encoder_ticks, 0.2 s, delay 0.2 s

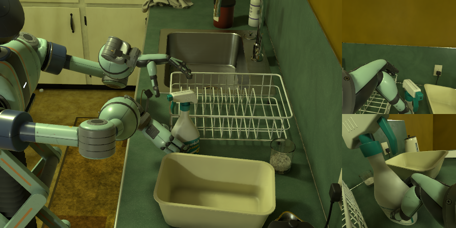R joints 95 17 -109 106 -144 95 -3, 617 -31 72, 67 32 -67, 42 -91 -1, 50, tips 15 11 125, 21 77 126, 4 77 125, -13 75 121. L joints 64 16 -43 121 12 -97 86, 584 9 275, 54 -50 -68, -84 -39 -38, 96, tips 15 11 123, 21 -106 124, 4 -106 125, -13 -106 122. Torso joints 397. Camera 605 -1386 1097, -2 83 -56, 100 3 1
3132,2242,812,3254,411,3131,2014,50,15,11,125,21,77,126,4,77,125,-13,75,121,2772,2231,1554,3428,2189,946,3031,96,15,11,123,21,-106,124,4,-106,125,-13,-106,122,397

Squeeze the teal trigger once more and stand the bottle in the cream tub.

3139,2245,817,3259,417,3134,2010,35,15,47,117,20,58,122,5,64,122,-13,70,120,2800,2310,1655,3519,2313,872,3006,96,15,12,124,21,-105,124,4,-107,125,-13,-105,122,397
